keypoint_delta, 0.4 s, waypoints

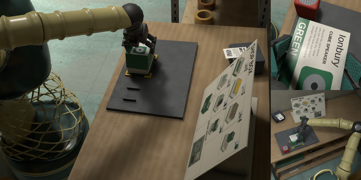R -59 812 1054, 7 89 45, 97 4 -24, 89. Camera 928, -7 71 70, 100 10 0

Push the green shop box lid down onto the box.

R490521497516501503507491505
